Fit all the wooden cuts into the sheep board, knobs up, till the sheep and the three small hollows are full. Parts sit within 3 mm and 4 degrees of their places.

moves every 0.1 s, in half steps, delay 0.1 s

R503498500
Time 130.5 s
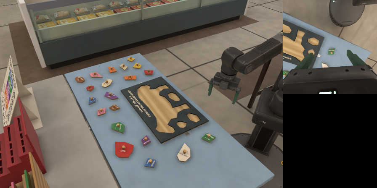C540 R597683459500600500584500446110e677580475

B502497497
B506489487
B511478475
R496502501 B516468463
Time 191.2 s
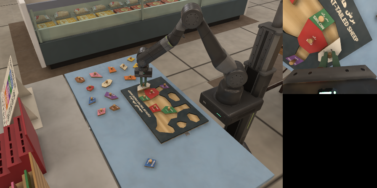C540 R501728545499600500400499507013e561602522

R503510500
R504512499
R501510499
R501506499
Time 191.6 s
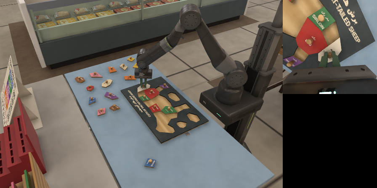C540 R501731545500600500400500506013e559604522

hold
hold
R503500500500500500515
hold
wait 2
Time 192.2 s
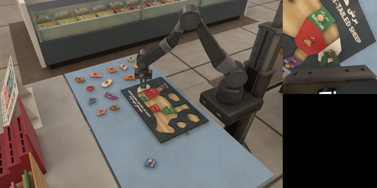C540 R501731545500600500400500506026e559604522

hold
hold
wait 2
R501478499
R502456493
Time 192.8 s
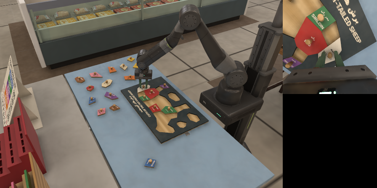C540 R501730545500600500400500506028e560603522

R504448463500494500500
R506456431500490500500
R505472410500488500500
R507486400500486500500
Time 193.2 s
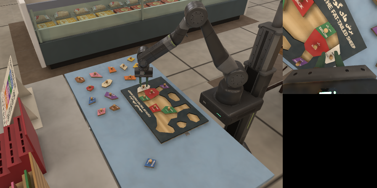C540 R502721532499600500400499500028e566598515

R507496397500486500500
R507498397500486500500
R509498396499486499500
R507498394499484499500
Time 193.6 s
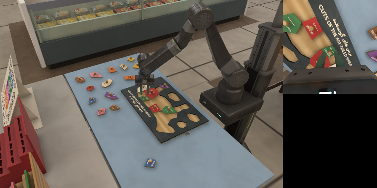C540 R503721510500600500401500489028e568597503

R506498395499484501500
R507498397499486501500
R507498397500486500500
R507500397500486500500
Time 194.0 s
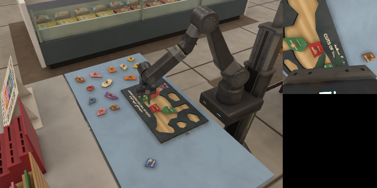C540 R504721490500600500402500479028e570597495

R507500397499486501500
R507498397497486500500
R506498398499486499500
R504498397500484500500
